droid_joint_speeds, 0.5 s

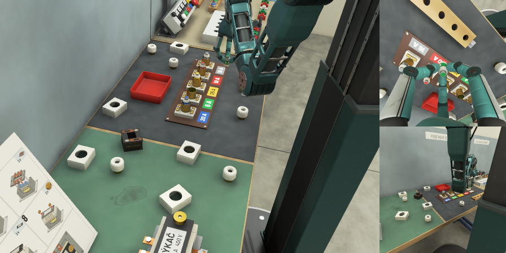R joints 80 15 115 -14 -91 -164, 122 -413 109, -1 -1 -100, 21 98 -1, 16, tips 0 -16 151, 15 8 151, -14 8 152. Torso joints 667. Base. Camera 423 771 749, -12 -77 -62, -99 10 8

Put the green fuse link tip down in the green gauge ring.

[-0.60, -0.22, 0.40, -0.19, -0.23, 0.17, 0.99, 0.000, 0.000, 0.000, 0.000, 0.000, 0.000, 0.000, 0.000, 0.000, 0.000, 0.000, 0.000, 0.000]
